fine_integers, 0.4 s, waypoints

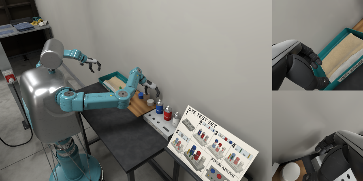R 659 -263 124, 9 6 -99, 59 -81 1, 62, tips 15 8 124, 22 85 126, 4 86 126. L 460 230 192, 14 -1 -99, -99 9 -14, 33, tips 15 -23 124, 21 -71 125, 4 -71 125. Base. Camera -149 -1219 1038, 47 67 -57, 80 -60 -4
65931,-26298,12373,-29572,-9572,-1681,6248,1524,804,12434,2153,8541,12567,442,8564,12551,45966,22955,19168,-20523,22472,-1531,3279,1492,-2288,12413,2096,-7056,12516,437,-7078,12491,0,0,0

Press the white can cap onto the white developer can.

66997,-23740,6658,-30123,-7525,-1999,6294,1528,814,12436,2150,8561,12567,446,8584,12553,45970,22963,19136,-20527,22480,-1536,3306,1486,-2300,12413,2070,-7046,12523,439,-7072,12495,-3,20,0
